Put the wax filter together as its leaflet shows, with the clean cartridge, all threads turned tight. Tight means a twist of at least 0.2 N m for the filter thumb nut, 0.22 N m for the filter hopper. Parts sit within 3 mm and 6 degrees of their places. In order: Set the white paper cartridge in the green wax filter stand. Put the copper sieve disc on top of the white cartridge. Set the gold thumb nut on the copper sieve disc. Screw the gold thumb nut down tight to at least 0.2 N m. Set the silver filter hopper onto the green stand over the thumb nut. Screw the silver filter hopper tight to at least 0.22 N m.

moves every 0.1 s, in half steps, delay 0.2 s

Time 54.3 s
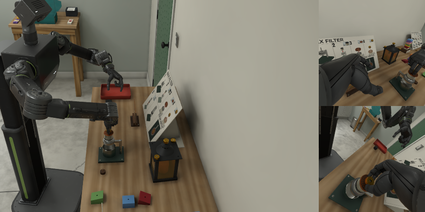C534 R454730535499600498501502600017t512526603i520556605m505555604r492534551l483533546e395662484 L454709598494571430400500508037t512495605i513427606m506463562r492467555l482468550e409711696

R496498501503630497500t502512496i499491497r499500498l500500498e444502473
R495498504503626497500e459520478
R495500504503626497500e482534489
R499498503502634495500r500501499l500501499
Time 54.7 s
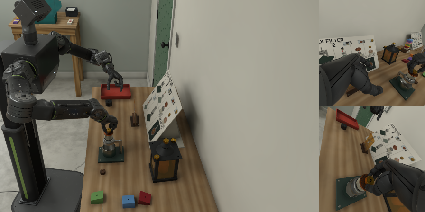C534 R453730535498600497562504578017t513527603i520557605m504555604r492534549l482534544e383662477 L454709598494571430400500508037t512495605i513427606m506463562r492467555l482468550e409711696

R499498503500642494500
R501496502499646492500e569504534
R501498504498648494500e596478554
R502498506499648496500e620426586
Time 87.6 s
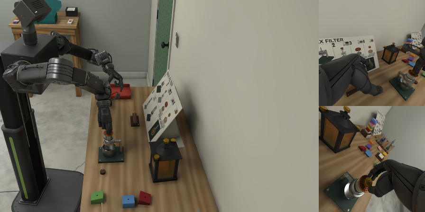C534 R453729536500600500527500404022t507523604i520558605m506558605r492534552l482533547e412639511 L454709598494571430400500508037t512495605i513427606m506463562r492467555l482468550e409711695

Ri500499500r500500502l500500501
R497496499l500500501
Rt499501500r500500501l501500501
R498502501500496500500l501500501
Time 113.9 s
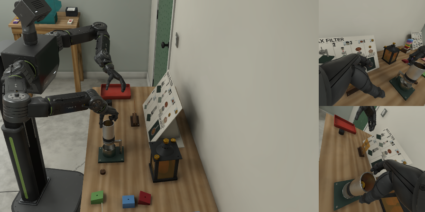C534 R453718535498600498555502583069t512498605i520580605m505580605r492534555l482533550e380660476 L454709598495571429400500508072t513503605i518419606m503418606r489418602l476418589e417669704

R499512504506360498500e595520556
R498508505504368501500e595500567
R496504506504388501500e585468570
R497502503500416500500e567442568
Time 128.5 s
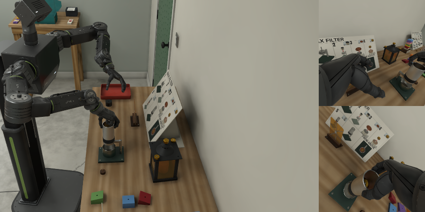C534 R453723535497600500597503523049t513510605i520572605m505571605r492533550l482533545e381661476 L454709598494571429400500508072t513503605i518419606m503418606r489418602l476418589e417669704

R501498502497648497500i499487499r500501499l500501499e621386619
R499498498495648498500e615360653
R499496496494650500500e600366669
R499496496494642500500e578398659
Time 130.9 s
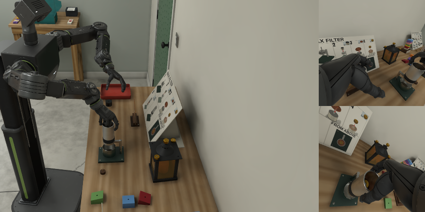C534 R453724536497600501598503478065t512500604i520578605m505578605r492534551l482534546e393644488 L454709598494571429400500508072t513503605i518419606m503418606r489418602l476418589e417669704

R501496496502366495500r500500502e458556470
R503496497505370496500l500500501e492548490
R504496499505368496500l501499501
R503496501506364498500
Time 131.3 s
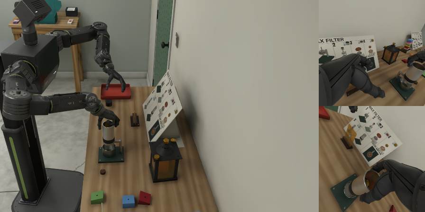C534 R453724535497600498589503545065t513501604i520578605m505578605r492534555l482533549e380658477 L454709598494571429400500508072t513503605i518419606m503418606r489418602l476418589e417669704

R499494503506358500500
R498494505506352500500e585518545
R498494507507350502500
R498494507507358502500e599502568
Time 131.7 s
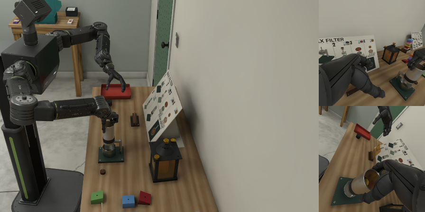C534 R454724534499600497527503596065t513501604i520578605m506578605r492534555l482532550e385664478 L454709598494571429400500508072t513503605i518419606m503418606r489418602l476418589e417669704

R496496508505380502500e593468574
R498496505503412501500e572442568
R496496501501448502500
hold
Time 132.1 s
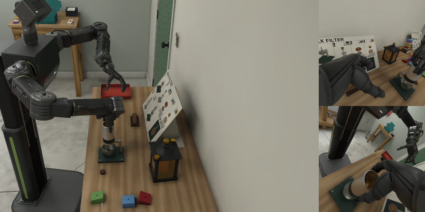C534 R454724535500600500454500589065t513501604i520578605m506578605r492534555l482532550e399664487 L454709598495571429400500508072t513503605i518419606m503418606r489418602l476418589e417669704

R497496499
R497498499500498500500
Re504496505
hold
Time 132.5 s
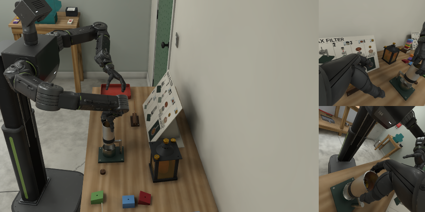C534 R453723535500600500441500581065t513501604i520578605m506578605r492534555l482532550e404658492 L454709599494570429400500508072t513503605i518419606m503418606r489418602l476418589e417669704

hold
hold
R496498501500510500500t500503500i500498500m500498500
R496498501500522500500t500508500i500492500m500492500
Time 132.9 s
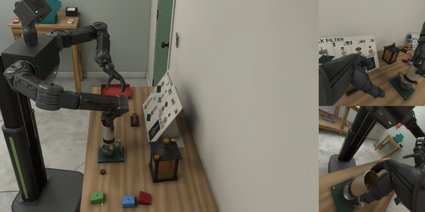C534 R454723535500600500441500581065t513501604i520578605m506578605r492534555l482532550e404658492 L454709598494571429400500508072t513503605i518419606m503418606r489418602l476418589e417669704

R498500501500546500500t500512500i500488500m500488500e476496479
R498500501500568500500t500512500i500488500m500488500e458502464
R498500501500598500500t500501500i499500500m500499500e435518444
R499500498499622498500t501509500i499497500m499496499r500500499
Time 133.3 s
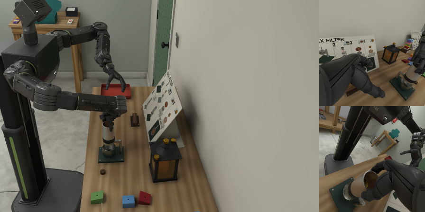C534 R453723535500600500453500588051t512507604i521571605m506572606r492534555l482532550e403657491 L454709599494570429400500508072t513503605i518419606m503418606r489418602l476418589e417669704

R499500498499638498500t502519498i498493499m499492498r500500497l500500498e406518435
R499498498501646497500t503524496i499488499m499489497
R497498499501642497500t502521497m500488498l501500498e423502459
R498498501503636497500t502521496i498485498m500486497r500500498l501500498e442498473
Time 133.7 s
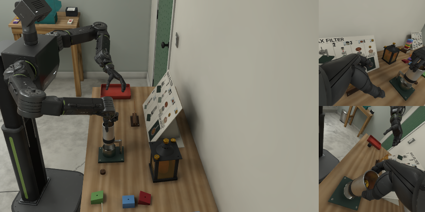C534 R453724535499600498516503599050t512509605i520572605m505572605r492534553l482532549e391659482 L454709599494570429400500508072t513503605i518419606m503418606r489418602l476418589e417669704

R499498503503632497500i498484499r500500498e462516481
R499498503503632497500i498485499r500500498l500500498e481526487
R500498500502636495500t501522496m500487498r499500498l500500498
R500496500500642494500
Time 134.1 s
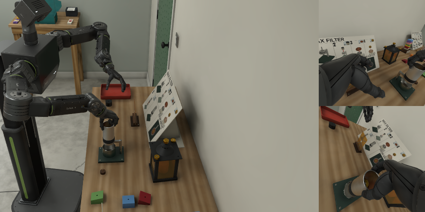C534 R453724535497600498579503561049t513510604i521571605m505571605r492534551l483533546e381659476 L454709599494570429400500508072t513503605i518419606m503418606r489418602l476418589e417669704

R502496499500646494500r500501498l500501498e572496537
R500496500498650494500e598470558
R501498502499650496500e618422591
R500498500497648497500e622374628
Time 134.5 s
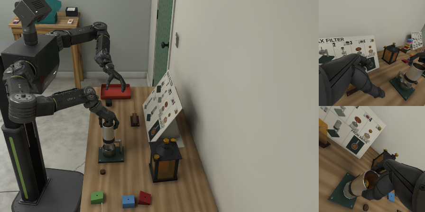C534 R453724535497600501599503489049t513509604i521571605m505571605r492534549l482533544e384662478 L454709599494571429400500508072t513503605i518419606m503418606r489418602l476418589e417669704

R499496498495648498500t503523497r499501499l500501500e613354658
R498496494493650498500e594368671
R498494494493640498500e572406655
R499496496494618500500e551442624
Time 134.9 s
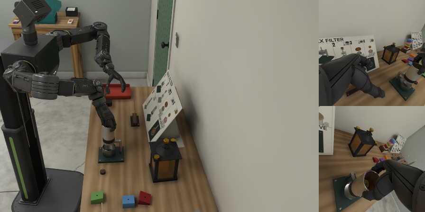C534 R453724536499600503561503421049t511509604i521571605m505571605r492535548l482534543e402647493 L454709598494571429400500508072t513503605i518419606m503418606r489418602l476418589e417669704

R499496496496584499500e533470586
R497496499497548499500
R497496499
Rt504525496i498488499m500489498r500501499l500501499
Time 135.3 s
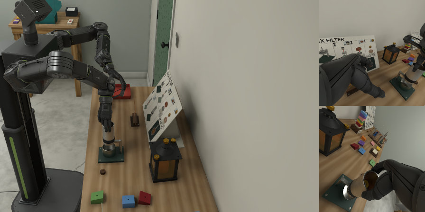C534 R454724535500600501504501400049t512508605i521570605m505570605r491535548l482534543e411635514 L454709599494570429400500508072t513503605i518419606m503418606r489418602l476418589e417669704

hold
hold
R497496499498496501500t503519497i498491499m501492498e501494508
R497498499498486501500t501506500i500497500m500497500e498486513
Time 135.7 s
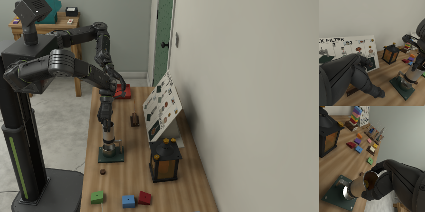C534 R454724535501600501499501400049t512508605i520570606m505570606r491536547l482535543e412634516 L454709599494570429400500508072t513503605i518419606m503418606r489418602l476418589e417669704

R497498499498466501500t500499500i500501500m500501500e489474512
R499496498500440500500t499499500
R497498499500408500500t499499500i500502500m500502500e469486458
R497500499500380500500t499498500i500503500m500503500e454506414
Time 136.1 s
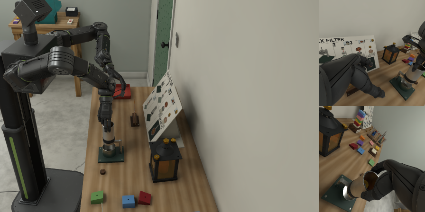C534 R454724535500600500509500400053t513506605i520571606m505571606r491536547l482535542e412632517 L454709599494570429400500508072t513503605i518419606m503418606r489418602l476418589e417669704

R496500499500362500500t499495500i500506500m500506500r500500501l500500501e437544369
R496500499502354499500r500498503l500499503e415582339
R496500499502352499500t500498500r500498506l501498505e398614330
R497498499501350497500r500499503l500499503e386628346
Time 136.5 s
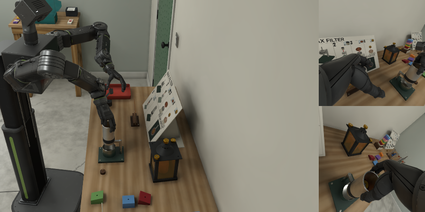C534 R454724535499600500567501426061t512502605i520575606m505576606r491536547l482535543e405631507 L454709599494570429400500508072t513503605i518419606m503418606r489418602l476418589e417669705

R497498499501350497500r500500502l501498503e385630374
R497498497501352497500r500500502l501499502e403610413
R498498494503358497500l501499502
R501496496504366494500e456554469
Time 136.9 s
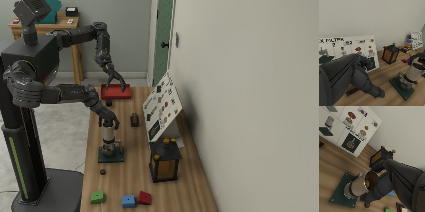C534 R453724536497600500599503489064t512501605i520577606m505577606r491534552l482533547e389649483 L454709598494571429400500508072t513503605i518419606m503418606r489418602l476418589e417669704

R503494497504370494500r500500502l500500501e487546487
R504494499505370496500l500500501
R503496501506364498500
R499496504508358499500
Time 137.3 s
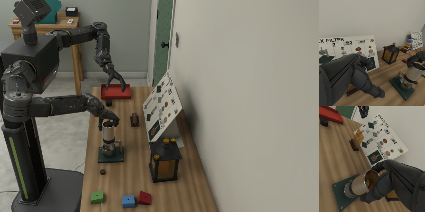C534 R453724535498600498580503560064t512501605i520577606m505577606r492534554l482532549e380660476 L454709598495571429400500508072t513503605i518419606m503418606r489418602l476418589e417669704

R498496505509352501500e585520545
R498494507507350502500
R498494507507358502500e600498570
R496496508505380502500e590472573
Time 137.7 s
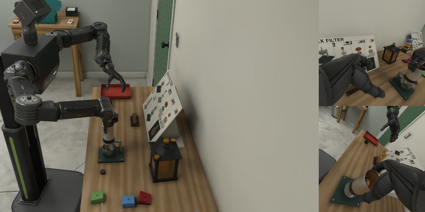C534 R453724534500600497506503600064t512501605i520577606m505577606r492534555l482532550e388665479 L454709598495571429400500508072t513503605i518419606m503418606r489418602l476418589e417669704

R498496505503412501500e569450565
hold
R497494499500476500500
hold
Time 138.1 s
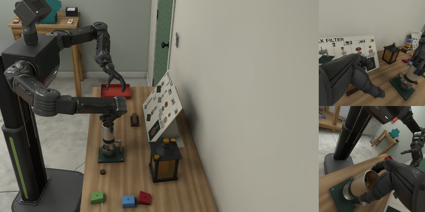C534 R454724535500600500446500584064t512501605i520577606m505577606r492534555l482532550e402662489 L454709598494571429400500508072t513503605i518419606m503418606r489418602l476418589e417669704

hold
hold
R499500503500508500500t500501500i500499500m501498500e501494502
R497500503500520500500t500507500i500493500m501493500
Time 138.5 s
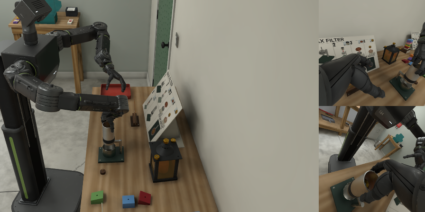C534 R453724535500600500441500580064t512501605i520577606m505577606r492534555l482532550e404659492 L454709598495571429400500508072t513503605i518419606m503418606r489418602l476418589e417669704

R497500503500542500500t500511500i500489500m500488500
R496500501500564500500t500511500i500489500m500488500
R497498499500592500500t500499500i499500500m500498500e440516449
R499498498500614500500t501510500i499498500m500496499r500500499
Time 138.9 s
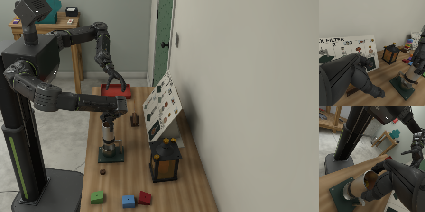C534 R454724536500600500452500588052t512506605i520570606m505571606r492534555l482532550e403658491 L454709599494570429400500508072t513503605i518419606m503418606r489418602l476418589e417669704

R499498498500628500500t503521498i499492499m499491497r500500498l500500498
R499500498502634499500t503528495i499487498m499486496l501500498e414506447
R497498499501634497500r500500498e424508458
R498498501501632497500t502526495i498484498m500483496r500500498l501501498
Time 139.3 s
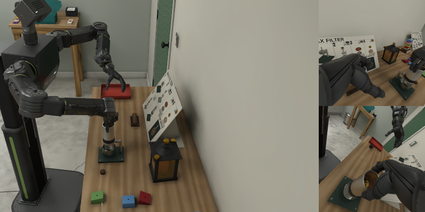C534 R454724535499600498510502599050t512509605i520571606m505571606r492534554l482532549e392659482 L454709599494570429400500508072t513503605i518419606m503418606r489418602l476418589e417669704

R498498501503628497500r500500498e452510476
R498498501503626497500r500500498l500500498e469518483
R498498501503628497500r500500498l500500498
R500498500501632496500
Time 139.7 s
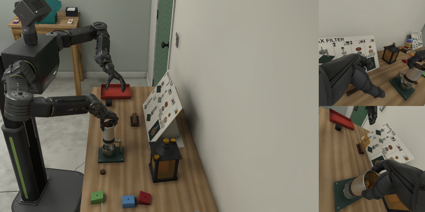C534 R453724535498600498573503568049t513509605i520571605m505571605r492534551l483533547e381659477 L454709599494570429400500508072t513503605i518419606m503418606r489418602l476418589e417669704

R500498500500636494500r500500498l500500498
R500498500498638494500e577486541
R500498500499638496500e597464560
R500498500499638496500t501526495r500501499l500501499e609428585
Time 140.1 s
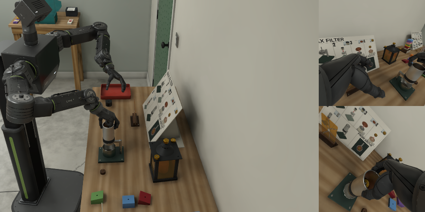C534 R453725535498600500600502504049t513509605i520571605m506571605r492534549l482533544e382662477 L454709599494570429400500508072t513503605i518419606m503418606r489418602l476418589e417669704

R500498500497628497500e606398607
R499496498495614498500e593388618
R497496497495598498500e573400615
R497496497496584499500t505527495i499486499m499484497r500501499l500501500e554422602
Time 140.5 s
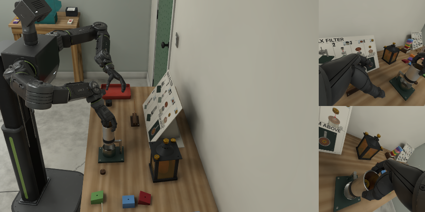C534 R454725536499600502577502436049t511509605i520570605m506570605r492535548l482534543e397653487 L454709598494571429400500508072t513503605i518419606m503418606r489418602l476418589e417669704

R497496497496572499500e542440591
R495496498498562501500t509527495e532452582
R497496497498546501500
Rt512527495i496487498e514480540
